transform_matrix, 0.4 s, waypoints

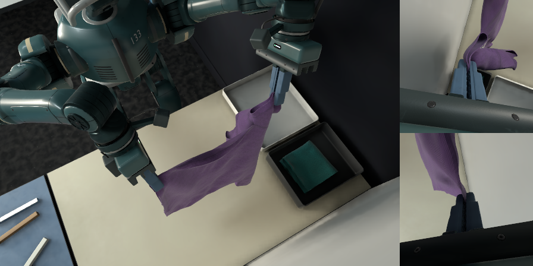R 575 -67 1239, 49 15 -86, 87 3 50, 3. L 554 220 1303, 42 -28 -86, -90 -7 -42, 3. Base. Camera 747 -44 1807, -36 17 -92, 47 88 -2
right matrix: -0.100 0.867 0.489 0.575 0.988 0.030 0.149 -0.067 0.115 0.498 -0.860 1.239; gripper: 0.003
left matrix: -0.056 -0.904 0.424 0.554 -0.956 -0.074 -0.282 0.220 0.286 -0.422 -0.860 1.303; gripper: 0.003
base: 0.000 0.000 0.000

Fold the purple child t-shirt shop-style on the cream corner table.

right matrix: -0.148 0.824 0.547 0.592 0.987 0.089 0.134 -0.057 0.062 0.560 -0.826 1.244; gripper: 0.000
left matrix: -0.046 -0.906 0.420 0.558 -0.946 -0.095 -0.309 0.230 0.320 -0.412 -0.853 1.292; gripper: 0.000
base: -0.001 0.000 0.000
